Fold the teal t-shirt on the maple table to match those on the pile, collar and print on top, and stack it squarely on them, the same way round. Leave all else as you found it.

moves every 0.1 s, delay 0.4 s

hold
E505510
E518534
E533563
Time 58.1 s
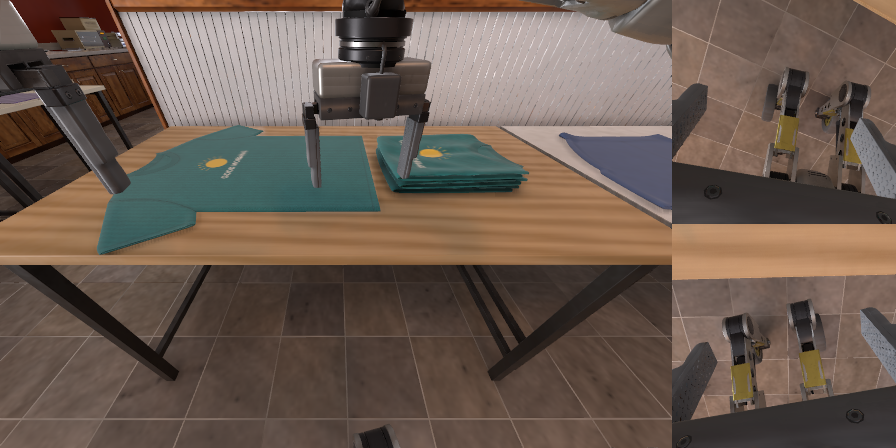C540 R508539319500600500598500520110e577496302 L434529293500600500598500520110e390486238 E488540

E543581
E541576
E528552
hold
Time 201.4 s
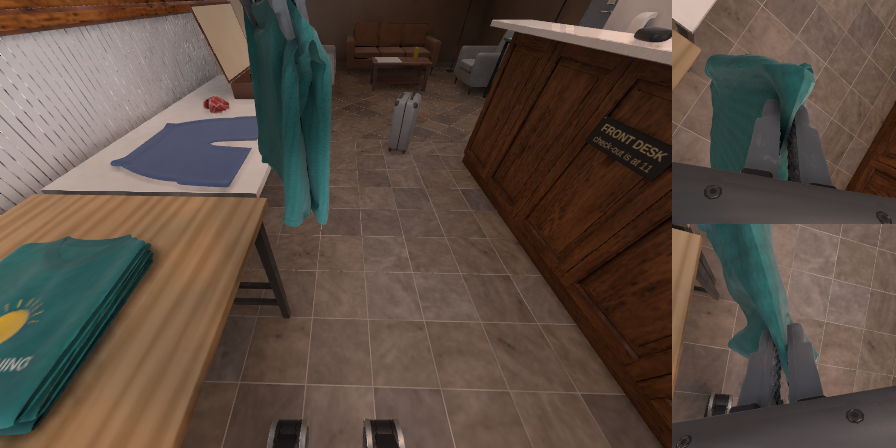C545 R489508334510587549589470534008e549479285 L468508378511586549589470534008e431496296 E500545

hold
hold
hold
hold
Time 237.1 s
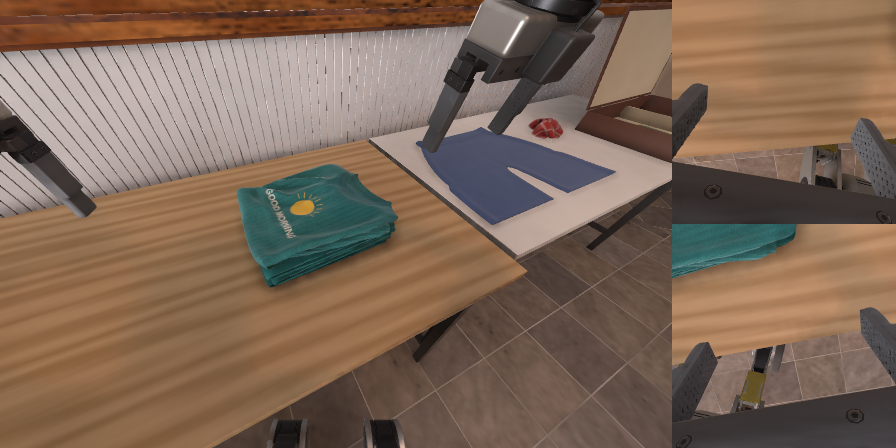C545 R542534323491598518590500543110e606507280 L410547300500600500600500509110e372524248 E500545

done
